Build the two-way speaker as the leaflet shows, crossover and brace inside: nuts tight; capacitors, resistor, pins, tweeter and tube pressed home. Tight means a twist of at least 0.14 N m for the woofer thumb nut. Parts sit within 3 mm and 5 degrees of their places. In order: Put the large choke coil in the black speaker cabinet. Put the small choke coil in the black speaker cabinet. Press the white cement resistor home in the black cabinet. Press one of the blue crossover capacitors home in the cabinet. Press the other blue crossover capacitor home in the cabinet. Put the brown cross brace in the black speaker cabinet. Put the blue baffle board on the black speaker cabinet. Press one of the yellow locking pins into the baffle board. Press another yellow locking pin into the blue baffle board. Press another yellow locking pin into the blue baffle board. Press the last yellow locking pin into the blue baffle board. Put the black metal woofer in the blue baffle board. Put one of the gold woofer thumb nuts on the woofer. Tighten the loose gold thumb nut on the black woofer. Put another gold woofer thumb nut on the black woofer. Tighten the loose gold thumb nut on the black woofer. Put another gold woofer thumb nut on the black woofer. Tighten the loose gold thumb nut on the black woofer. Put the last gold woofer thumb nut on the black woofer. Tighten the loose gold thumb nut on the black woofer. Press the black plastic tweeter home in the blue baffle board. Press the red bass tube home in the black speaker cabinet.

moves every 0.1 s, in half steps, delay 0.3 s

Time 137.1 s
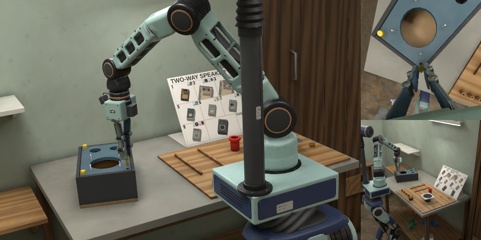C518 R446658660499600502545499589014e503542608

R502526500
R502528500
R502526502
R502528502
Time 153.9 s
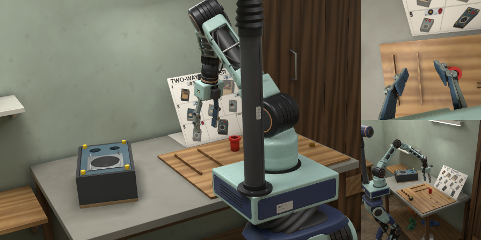C518 R517666747489598518583499555069e517552659

R599510577508534501500
R598510577508534501494
R599512577508536501500
R597514575508534501494
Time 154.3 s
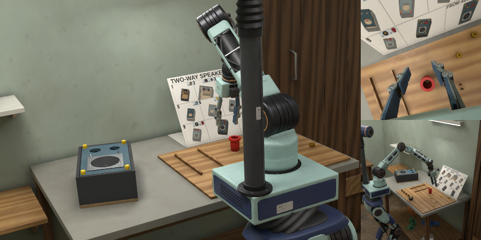C518 R541669765493597525596499529056e526562673

R595518576508534499500e537566549
R593526572508532499496e539574549
R577538562506526499500
R557540545506520499500
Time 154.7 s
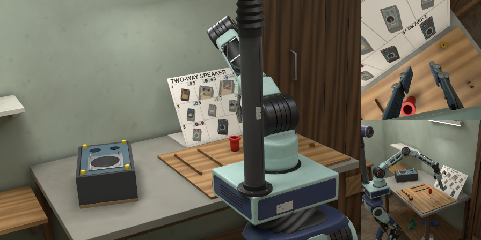C518 R560671780499596530600499506045e533571682

R532534526506512499500
R512526512504506499500
R503514506
hold
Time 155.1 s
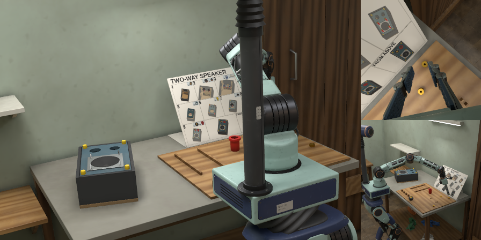C518 R578679793505595532599499486041e542587692

hold
hold
R500516500
R500530500
